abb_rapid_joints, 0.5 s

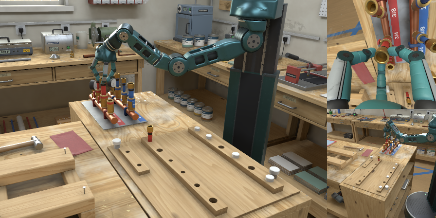R joints 51 65 64 -19 -82 -162, 456 -532 183, 4 -18 -98, -26 95 -18, 24, tips 0 -20 151, 20 11 151, -15 9 151. Torso joints 599. Base. Camera 1510 380 594, -81 -46 -37, -50 87 3
MoveAbsJ [50.6,64.8,64.2,-18.9,-81.8,-161.6], vmax, fine, tool0;
g_MoveTo 23.7;
Set_thumb [0.0,-20.5,150.5];
Set_index [19.9,11.5,151.5];
Set_middle [-14.8,8.5,151.3];
Set_torso [598.7];
Set_base [0.0,0.0,0.0];

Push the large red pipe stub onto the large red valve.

MoveAbsJ [50.8,62.5,62.1,-19.0,-77.8,-160.4], vmax, fine, tool0;
g_MoveTo 8.7;
Set_thumb [1.0,3.0,137.9];
Set_index [-17.2,-9.6,121.3];
Set_middle [18.0,-4.3,129.4];
